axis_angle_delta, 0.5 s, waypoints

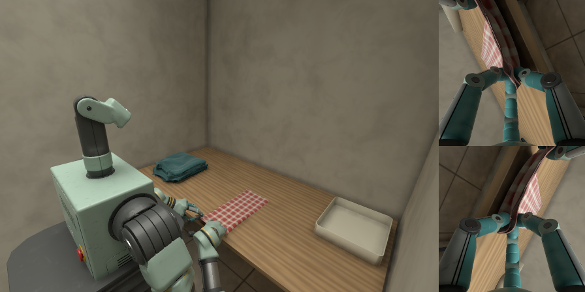R 418 -67 850, 71 45 -55, 62 -1 79, 1, tips 0 -11 146, 6 4 145, -5 4 145. L 423 58 849, 70 -46 -54, -61 0 -79, 2, tips 0 10 146, 7 -5 146, -7 -6 145. Base. Camera -120 -569 1531, 68 64 -36, 69 -73 2

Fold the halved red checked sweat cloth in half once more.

right position: 0.7 0.0 3.5; rotation: 0.00 1.00 0.03 15.7; gripper: 0.0; thumb: 0.0 0.8 -0.4; index: -0.9 -0.5 -0.5; middle: 0.9 -0.6 -0.6
left position: 0.7 0.0 3.6; rotation: 0.01 1.00 0.00 15.6; gripper: 0.0; thumb: 0.0 -0.9 -0.4; index: -1.0 0.7 -0.7; middle: 0.8 0.6 -0.5
base: 0.0 0.0 0.0
